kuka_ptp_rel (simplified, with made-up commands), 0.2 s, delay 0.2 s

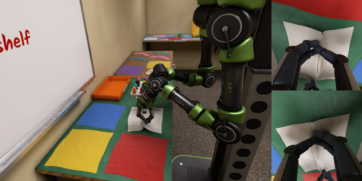R joints -32 -12 126 -21 -80 -149, 393 -70 48, 0 0 -100, -100 3 0, 0, tips 0 -3 140, 12 1 143, -12 3 144. L joints -28 -15 128 -19 -78 -152, 387 98 45, -1 0 -100, 100 4 -1, 0, tips 0 1 141, 12 -3 144, -12 -2 144. Torso joints 599. Base. Camera 252 822 614, 22 -86 -46, -98 -21 -6

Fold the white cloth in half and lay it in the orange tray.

R: PTP_REL {A1 -0.02, A2 0.87, A3 1.81, A4 0.10, A5 -2.51, A6 -0.97}
L: PTP_REL {A1 0.13, A2 0.97, A3 1.80, A4 0.20, A5 -2.58, A6 -1.02}
